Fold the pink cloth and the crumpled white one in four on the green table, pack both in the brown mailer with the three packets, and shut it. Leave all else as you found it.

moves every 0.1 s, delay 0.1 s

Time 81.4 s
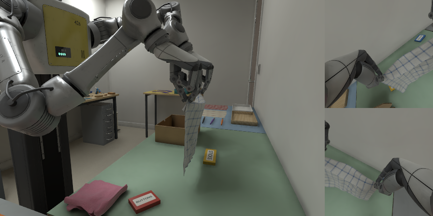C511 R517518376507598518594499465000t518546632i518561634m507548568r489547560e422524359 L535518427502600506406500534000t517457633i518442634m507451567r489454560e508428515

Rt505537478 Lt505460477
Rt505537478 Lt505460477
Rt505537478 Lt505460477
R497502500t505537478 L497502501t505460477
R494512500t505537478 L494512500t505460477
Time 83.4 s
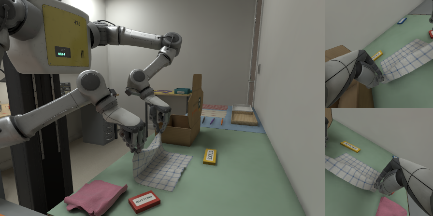C511 R477563391505599513594500466000t518546632i518561634m507548568r489547560e373545370 L496563442500600499406501534000t517457633i518442634m507451567r489454560e510466516

R474531511497500502500t505537478 L474531511497500502500t505460477e492533504
R476529510497500501500t505537478 L476529510497500502500t505460477e492529504
R479526508497500501500t505537478 L479526509497500501500t505460477e492527505
R484521507497500501500t505537478 L483522507t505460477
R491512504t505537478 L491512504499500500500t505460477
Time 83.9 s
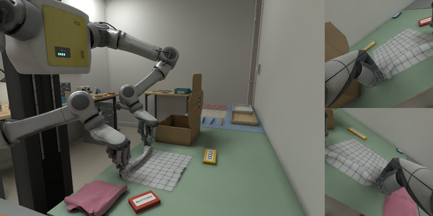C511 R464579396503600507594500466000t518546632i518561634m507548568r489547560e357547377 L483579447498600494406500534000t517457633i518442634m507451567r489454560e506484519

Rt505537478 Lt505460477
Rt505537478 Lt505460477
Rt505537478 Lt505460477
Rt505537478 Lt505460477
Rt505537478 Lt505460477
R499498500t505537478 L499498501t505460477
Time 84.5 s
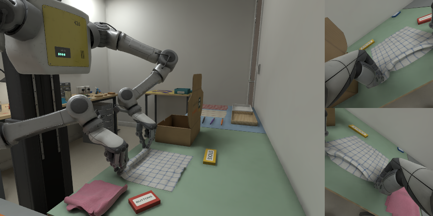C511 R463581396502600506594500466000t518546632i518561634m507548568r489547560e355547378 L482581447498600494406500534000t517457633i518442634m507451567r489454560e505487520

Rt505537478 Lt505460477
Rt505537478 Lt505460477
Rt505537478 L499499500t505460477
Rt505537478 Lt505460477
Rt505537478 Lt505460477
R499502501t505537478 L499503500t505460477
R499507501t505537478 L499507500t505460477e496509505
R499507500t505537478 L499507501t505460477
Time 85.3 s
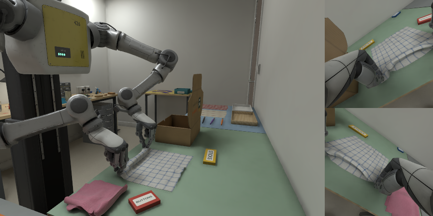C511 R463581396502600506594500466000t518546632i518561634m507548568r489547560e355547378 L482581447498600494406500534000t517457633i518442634m507451567r489454560e505487520

Rt505537478 Lt505460477
Rt505537478 Lt505461477
Rt505537478 Lt505461477
Rt505537478 Lt505461478i508538476
R498500501t503530484i506469484m500500502r500499501 L498500501t503468483i506531482m500500502r500500502
R497500501t499507496i501490496m500500504r500498505 L497500501t500491495i502509495m500501505r500501506
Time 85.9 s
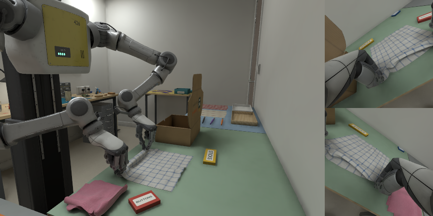C511 R463582396503600506594500466000t518546632i518561634m507548568r489547560e354547378 L482583447498600493406500534000t517457633i518442634m507451567r489454560e504490521

R497500501t497483501i499512501m500500507r500496508 L496500501t497514501i498485501m500500507r500503508
R496500502t496477502i499518502m499499510r500499507 L496500501t497520501i498479501m500501509r500501506
R496500502t496474502i499522502r500499506 L497499501t496523502i497476502r500501506
R496500501t498487501i499518501m500499504r500500504 L497499502t497517501m500501504
R497501501t500497500i499514501m500500502 L497500502t498511500i499492500m500500502
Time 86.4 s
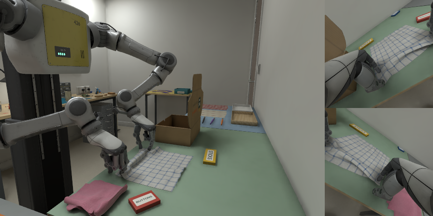C511 R462582397503600506594500466014t515529634i517571634m507547577r489544568e353547379 L480583448498600493406500534013t515469633i517428635m507452576r489456568e503490521

R497501501 L496500501t499507500m500500502
R497500501i499506501 L496500501t499505500i500495500
R496501501t500501500i499504500 L496500501t501490500i501507500r500500499
R496501501i499502500 L496500501t503474495i503522496m500500497r500500497
R497501501i499500500 L496500502t504460488i505537489
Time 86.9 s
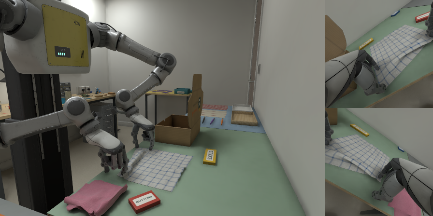C511 R460582397503600506594500466028t514522634i516585636m507547580r489544571e351547379 L479582448498600494406500534029t514480634i516416635m507453580r489456571e503491522

R497501501i499497500 L497500501t504461484i505536485m500500496r500500497
R496501501i500495500 L497500501t497519504i498484504m499500502r500500503
R496501500i500493500 L497499501t495527506i496478506
Ri501492500 Lt494531505i495475505m500500504
Ri501492500 Lt498514502i498489502
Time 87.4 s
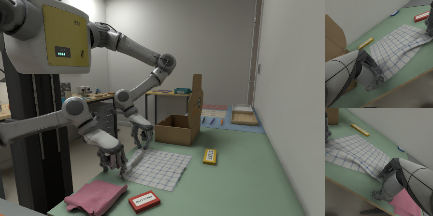C511 R459582398503600506594499466028t514523634i515585636m507547580r489544571e350547380 L477583449498600494406500534011t516468633i518428634m506453579r489456571e502492522

Ri501492500 Lt500502500i499496500
Lt501495500
Ri500493499 Li500499500
R499500501 Lt501497500i499500500
R499490501500499501500 L496499502i500501500
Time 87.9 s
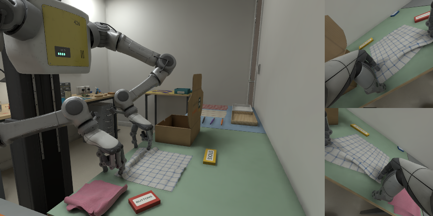C511 R459582398503600506594499466024t514523634i516579636m507547580r489544571e350546380 L477582449498600493406501534027t514479634i516419636m507453580r489456572e502492522

R499478502500498501500 L493496503
R501479506501493502500i500501500 L494488502i500502500e503494500
R504489512501486504500i500503500 L496479501i500502500e507486500
R505496514501483505500 L501476503500504500500e508479505
R505498514502482505500i500502500 L506477505500508500500e509473511
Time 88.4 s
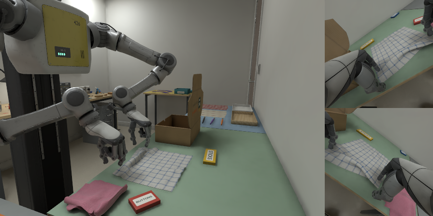C511 R459575401499600507597503477023t514523634i516576635m507547580r489544571e355546375 L475577450498600493406501534025t514477634i516420636m507453580r489456572e503490522

R505498515502482505500 L509481507500511501500i500501500
R505498516501482505500 L511485509500514501500e505473525
R504498515501482505500 L513487510500516500500e501477533
R504499515502483505500 L513487511500516500500e500475532
R504503512502486504500 L513487510499516500500e500471526
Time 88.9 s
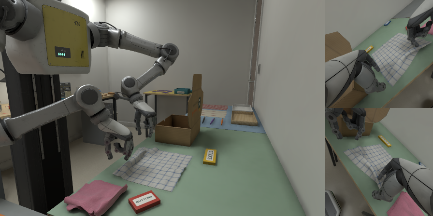C511 R462575408487599506599513511024t514523634i516578635m507547580r489544571e367543365 L481568454496600494416500554024t514477634i516421636m507453580r489456572e506476533

R503510508501489503500 L512488509499515500500
R501513505501494501500 L508491507500510500500
R499514502
R494510502
R489503503
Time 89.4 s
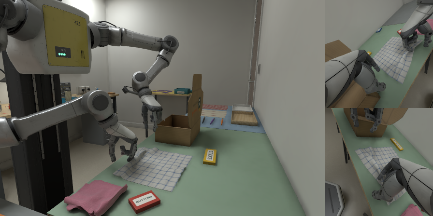C511 R463580413481598505595517527024t514523634i516578635m507547580r489544571e373542362 L486563458495600495429500571024t514477634i516421636m507453580r489456572e506465543

R488500503500500500500
R488499504
R487499504
R487499504
R488500504
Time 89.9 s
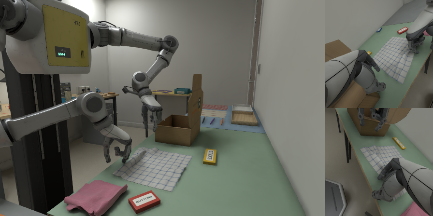C511 R457581414481598505595517527024t514523634i516578635m507547580r489544571e367542363 L486563458495600495429500571024t514477634i516421636m507453580r489456572e506465543

R488500504
R491499502
R496499501
hold
hold
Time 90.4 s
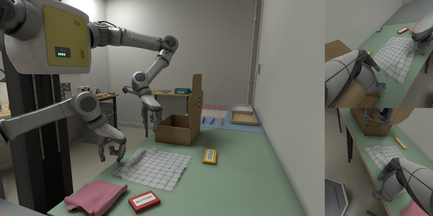C511 R452581416481598505595517527024t514523634i516578635m507547580r489544571e363543364 L486563458495600495429500571024t514477634i516421636m507453580r489456572e506465543

R506491498
R513484496
R519487494
R522495493
R518503494
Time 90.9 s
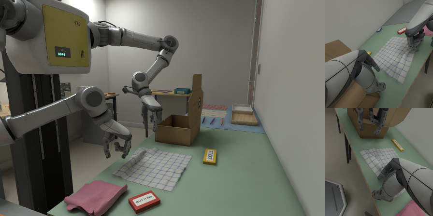C511 R459577414481598505595517527024t514523634i516578635m507547580r489544571e369542362 L486563458495600495429500571024t514477634i516421636m507453580r489456572e506465543

R511509497
R504511498
R499511499
R494507501
R490502503
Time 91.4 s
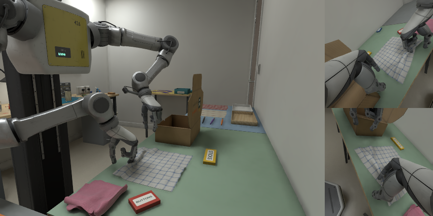C511 R463581413481598505595517527024t514523634i516578635m507547580r489544571e373542362 L486563458495600495429500571024t514477634i516421636m507453580r489456572e506465543

R487501504
R487501504i500500501
R488501503
R487501503
R487502504
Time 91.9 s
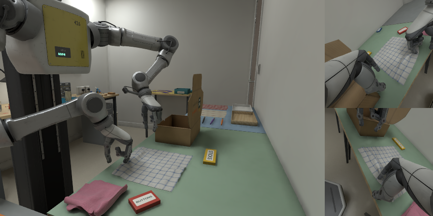C511 R458581414482598505595516527025t514523634i516580636m507547580r489544571e368543363 L486563458495600495429500571024t514477634i516421636m507453580r489456572e506465543

R488502504
R491502503i501497500
R495502501
hold
hold
R501485498i500497499
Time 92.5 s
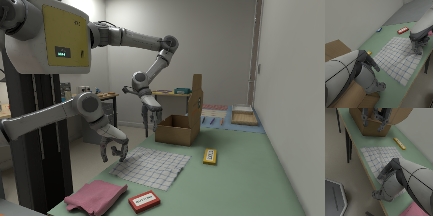C511 R455581415482598505595516527025t514523634i516580636m507547580r489544571e364543364 L486563458495600495429500571024t514477634i516421636m507453580r489456572e506465543

R505469495500499500500e516494487
R516468488501498497500i500499500
R525476480502498495500i500501500
R530482477503497494500
R532485476502497493500
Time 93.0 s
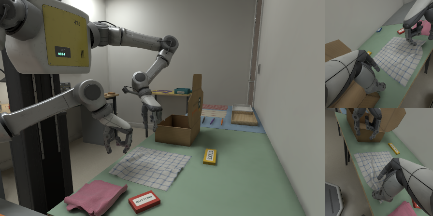C511 R461569410486599507595512529024t514523634i517578635m507547580r489544571e371539357 L486563458495600495429500571024t514477634i516421636m507453580r489456572e506465543

R532486476502498492500
R529487478502498493500
R517492486501498496500
R506497495
R500499500500500499500
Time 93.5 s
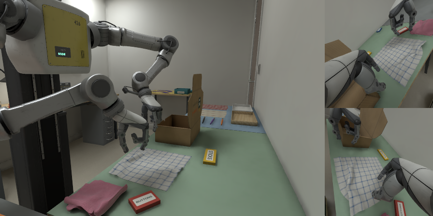C511 R478563399496599510594501534024t514523634i517578635m507547580r489544571e379534349 L486563458495600495429500571024t514477634i516421636m507453580r489456572e506465543

R498499501
R500501499500501500500
R510508489499505503500
R521514478499508506500
R526517473499510507500
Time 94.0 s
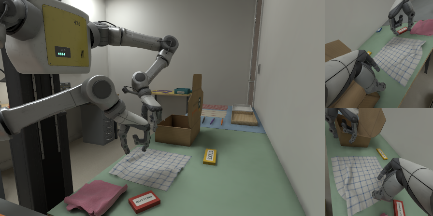C511 R480565397495599509595502531024t514523634i517578635m507547580r489544571e380534349 L486563458495600495429500571024t514477634i516421636m507453580r489456572e506465543

R527517472498510507500
R526517472498510506500
R523516474498510505500
R515516483498507504500
R507516492
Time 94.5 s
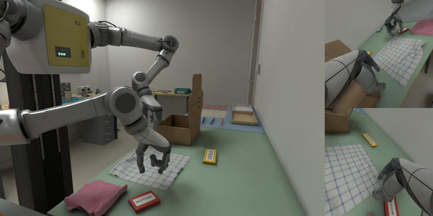C511 R494574382483598509598515513024t514523634i517578635m507547580r489544571e393532350 L486563458495600495429500571024t514477634i516421636m507453580r489456572e506465543

R502515498499501500500
R500513500
R505507498
R512502496
R515501495i499503501
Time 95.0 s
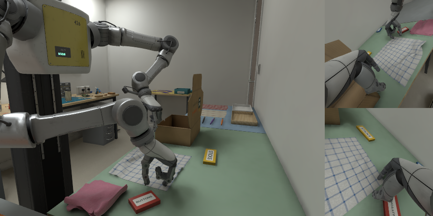C511 R497581379482598509598517510023t514523634i517576635m507547580r489544571e396532352 L486563458495600495429500571024t514477634i516421636m507453580r489456572e506465543

R516500494i499506501
R516500494i498507501
R516500495i498508501
R515501495i498508501
R515501495i498509502
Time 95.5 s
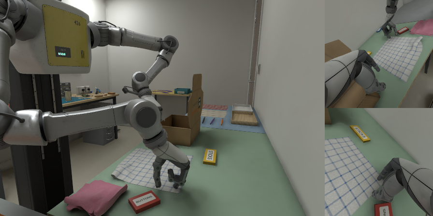C511 R506582377482598509598517510022t514523634i517575634m507547580r489544571e404530353 L486563458495600495429500571024t514477634i516421636m507453580r489456572e506465543

R515501495i499509502
R515501495i499510502
R509501496i499510501
Ri498511501
R499502500
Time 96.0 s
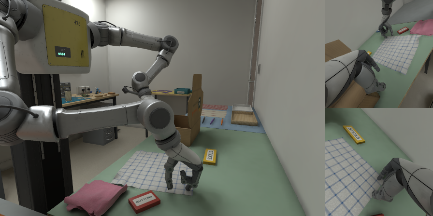C511 R514581374482598509598517510023t514523634i517576636m507547580r489544571e411527354 L486563458495600495429500571024t514477634i516421636m507453580r489456572e506465543

Ri498510500
R499499500i499511500 Lt500501500
R499481502500498500500t500499500i499511500 L499500497500501500500
R500463505500495499500 L497501493500503500500
R502466510500490498500i501496500 L494501486500507499500
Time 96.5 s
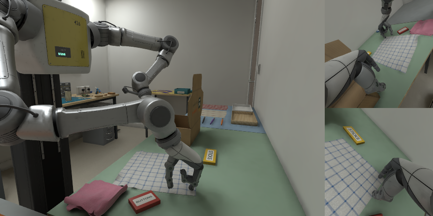C511 R514578374482598508598517511028t514523634i515587636m507547580r489544571e411526353 L486563457495600495430500571025t514478634i516421636m507453580r489456572e506465542

R504480515500486498500i501492500 L491501480500511499500
R505491517501483497500 L490502477501512499500e507497474
R505497517501483497500i500496500 L491503476501512499500e506498472
R505499517501483497500 L491503476500512499500e504500474
R505499518501483496500 L491502476500512499500e504498475
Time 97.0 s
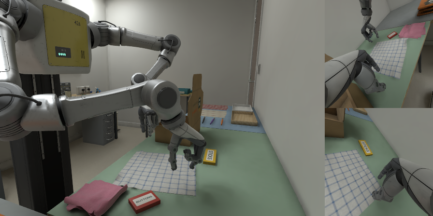C511 R516569382485599504592512536026t514522634i516581636m507547580r489544571e415522350 L482565447496600497444500583025t514478634i516421636m507453580r489456572e509465531

R504499518501483496500 L491502477500512499500e503498474
R504499517500483497500 L491502477500511499500
R505499517500483497500 L491502477500511499500
R504500517501483497500 L491502476500512499500
R504499517501483496500 L491502476500512499500
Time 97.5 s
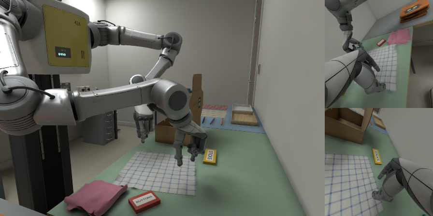C511 R520569391491600501576506565026t514522634i516580636m507547580r489544571e422519352 L478567434497600498464501593025t514478634i516421636m507453580r489456572e510465517

R504499516501483496500 L491502477500512499500e499497473
R505499517500483497500 L491503477500512499500
R505500517500483497500 L491502476500512499500
R505500517501483497500 L491502477500511499500
R503499517501484497500 L492502479500510499500
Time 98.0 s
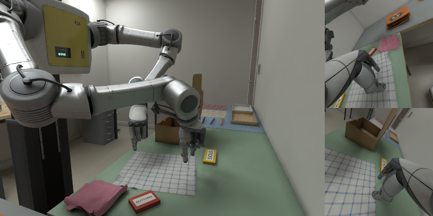C511 R523569400497600500551502586026t514522634i516580636m507547580r489544571e430515355 L473569420499600499487500599025t514478634i516421636m507453580r489456572e510464502

R502498510500491498500 L494501487500507499500
R500499503500497499500
hold
hold
R500511498 L500511497
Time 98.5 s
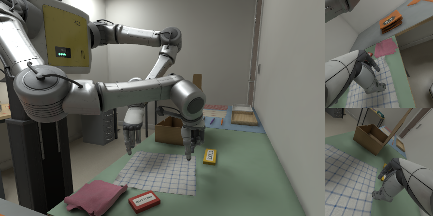C511 R524569404500600500537499593026t514522634i516580636m507547580r489544571e433513358 L471569414500600500497500600025t514478634i516421636m507453580r489456572e509463496

R501523495 L501523493e495522493
R501526495 L502526493
R500522495 L502523495
R499516498 L500516498
R499510500 L499510500
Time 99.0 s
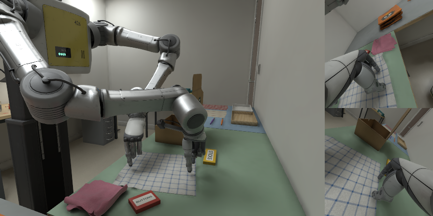C511 R525580402500600501537499593026t514522634i516580636m507547580r489544571e434515361 L472580411500600500497500600025t514478634i516421636m507453580r489456572e507473494

R499504501 L499505501
Li500499500
R499501500
Li501499500
Rt500501500i500497500 Lt500498500i500503500
Rt501504500i500494500 Lt501495500i500505500
hold
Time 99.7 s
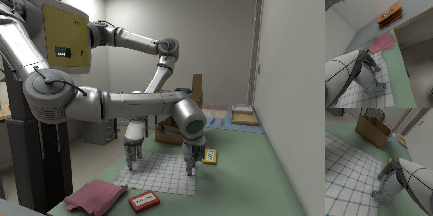C511 R525582402500600500537500593026t514522634i516580636m507547580r489544571e434516363 L472582411500600500497500600025t514478634i516421636m507453580r489456572e506476494

Ri500493499 Lt501494500i500506500
Rt501504500i500492499 Lt501495500i501507500
Rt501504500 Lt501494500i501507500
Rt501504500i500495500 Lt501495500i501508500
Rt501505500i500496500 Lt501495500i501509499
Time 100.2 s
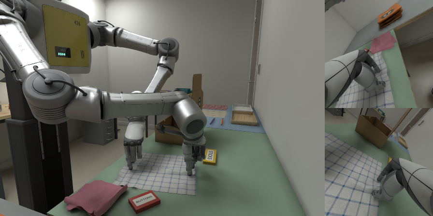C511 R525582402500600500537500593019t514525634i516572635m507547580r489544571e434515363 L472582411500600499497501600018t515473635i516424636m507453580r489456572e506476494

Rt501505500i500496500 Lt501495500i501510499
Rt501506500i500495500 Lt501495500i500504499
Rt500502500i500495500 Lt501495500
Ri500495500 Lt501494500
Ri501495500 Lt501494500
